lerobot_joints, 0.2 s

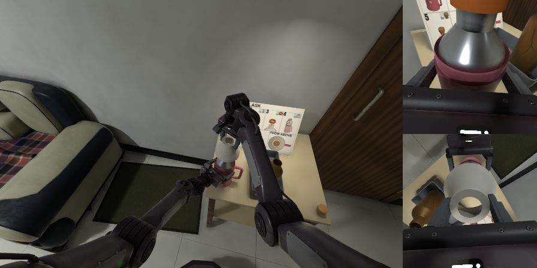R joints 35 -9 -8 71 -11 -107 -117, 600 -91 337, 0 0 -100, 64 76 0, 62. L joints 23 -9 -19 30 -21 15 -13, 599 -86 139, 70 -64 -31, -68 -73 0, 105. Torso joints 915. Base. Camera 136 4 904, 67 4 -74, 5 -100 0
{"right_j1.pos": 34.7, "right_j2.pos": -9.3, "right_j3.pos": -8.4, "right_j4.pos": 71.1, "right_j5.pos": -10.7, "right_j6.pos": -106.6, "right_j7.pos": -117.4, "right_grip.pos": 56, "left_j1.pos": 22.6, "left_j2.pos": -8.6, "left_j3.pos": -19.5, "left_j4.pos": 30.2, "left_j5.pos": -21.1, "left_j6.pos": 15.4, "left_j7.pos": -13.1, "left_grip.pos": 96, "t1.pos": 914.5, "forward.pos": 0.0, "left.pos": 0.0, "turn_left.pos": 0.0}

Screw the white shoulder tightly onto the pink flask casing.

{"right_j1.pos": 34.4, "right_j2.pos": -9.2, "right_j3.pos": -7.8, "right_j4.pos": 69.5, "right_j5.pos": -12.9, "right_j6.pos": -104.8, "right_j7.pos": -120.2, "right_grip.pos": 47, "left_j1.pos": 22.5, "left_j2.pos": -8.6, "left_j3.pos": -19.4, "left_j4.pos": 30.4, "left_j5.pos": -21.1, "left_j6.pos": 15.3, "left_j7.pos": -13.0, "left_grip.pos": 85, "t1.pos": 914.6, "forward.pos": 0.0, "left.pos": 0.0, "turn_left.pos": 0.0}
